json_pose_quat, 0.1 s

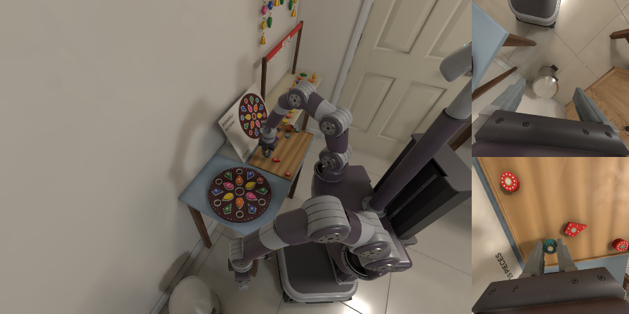R 302 -440 53, 1 -1 -100, -84 54 -1, 27. L 466 194 134, 0 0 -100, 0 100 0, 94. Base. Camera 455 405 1030, 2 -65 -76, -100 2 -5
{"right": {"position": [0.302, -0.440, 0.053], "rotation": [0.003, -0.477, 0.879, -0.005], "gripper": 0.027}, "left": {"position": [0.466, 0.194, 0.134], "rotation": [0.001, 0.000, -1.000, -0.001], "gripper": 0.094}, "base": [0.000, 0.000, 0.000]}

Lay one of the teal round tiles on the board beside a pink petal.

{"right": {"position": [0.308, -0.411, 0.069], "rotation": [0.003, -0.477, 0.879, -0.002], "gripper": 0.000}, "left": {"rotation": [0.001, 0.000, -1.000, 0.000]}, "base": [0.000, 0.000, 0.001]}
